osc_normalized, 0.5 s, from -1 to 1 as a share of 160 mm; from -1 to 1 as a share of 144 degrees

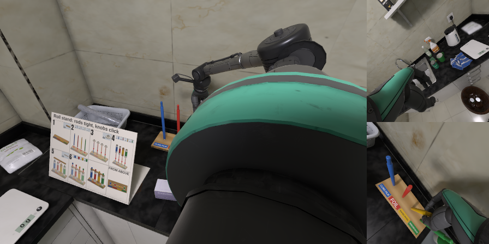R 294 -702 1021, -14 31 -94, 41 -85 -34, 3, tips 14 34 124, 16 60 125, 7 44 64, -10 41 57, -21 41 52. L 386 300 1253, -1 0 -100, -99 -14 1, 30, tips 15 -24 125, 24 -69 126, 6 -69 126, -10 -41 66, -21 -39 59. Base. Head -63 38. Camera 40 -77 1507, 35 -70 -62, -89 -45 0

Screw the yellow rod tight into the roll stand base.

[-0.008, 0.000, -0.001, -0.002, -0.001, -0.402, 1.00, 0.008, 0.003, -0.001, 0.000, 0.000, 0.000, 0.000, 0.007, -0.009, -0.006, 0.005, -0.004, -0.002, 0.005, -0.006, 0.000, 0.000, 0.000, 0.000, 0.000, 0.000, 0.38, 0.000, 0.000, 0.000, 0.000, 0.000, 0.000, 0.000, 0.000, 0.000, 0.000, 0.000, 0.000, 0.000, 0.000, 0.000, 0.000, 0.000, 0.000, 0.000, 0.000]
